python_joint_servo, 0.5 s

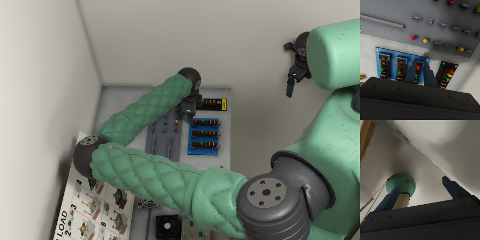R joints -19 28 16 131 35 -113 7, 424 -465 978, 1 1 -100, 1 -100 -1, 110. L joints 70 14 -103 91 69 -73 -58, 668 -129 910, 0 0 -100, 62 -78 0, 19. Torso joints 923. Base. Camera -105 630 2359, 44 -40 -80, -73 -68 -6
right.servo_j([-0.336, 0.490, 0.285, 2.293, 0.609, -1.974, 0.129])
right.gripper.move(0.110)
left.servo_j([1.219, 0.247, -1.806, 1.596, 1.199, -1.273, -1.021])
left.gripper.move(0.019)
torso.move(0.923)
base.move(0.000, 0.000, 0.000)

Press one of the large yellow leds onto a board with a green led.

right.servo_j([-0.338, 0.491, 0.287, 2.293, 0.610, -1.973, 0.128])
left.servo_j([1.218, 0.277, -1.799, 1.523, 1.222, -1.244, -1.123])
